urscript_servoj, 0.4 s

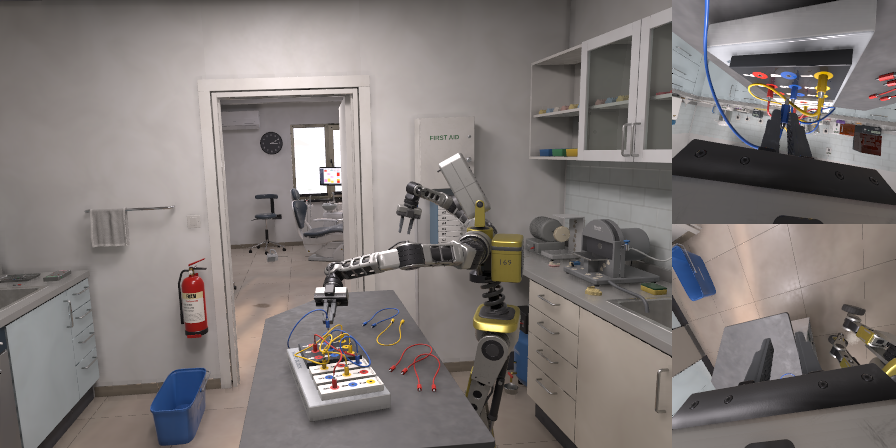R joints 120 52 -86 108 -76 102 -58, 418 -221 289, 24 0 -97, -88 -42 -22, 32. L joints 109 61 -128 73 53 -98 -67, 434 635 137, -22 81 -54, -97 -24 4, 11. Torso joints 473. Base. Camera -215 1985 679, 41 -90 -15, -91 -41 -4
servoj([2.0921, 0.9156, -1.5076, 1.8794, -1.3213, 1.7840, -1.0117]) # right
rq_move(182) # right
servoj([1.9107, 1.0687, -2.2334, 1.2677, 0.9269, -1.7082, -1.1705]) # left
rq_move(230) # left
set_torso([0.473])
set_base([0.000, 0.000, 0.0000])

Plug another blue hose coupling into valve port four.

servoj([2.0911, 0.9168, -1.5082, 1.8818, -1.3223, 1.7830, -1.0108]) # right
servoj([1.8160, 1.0849, -2.1888, 1.2398, 0.8802, -1.6511, -1.1076]) # left
rq_move(255) # left
set_torso([0.474])
set_base([0.000, 0.000, -0.0002])
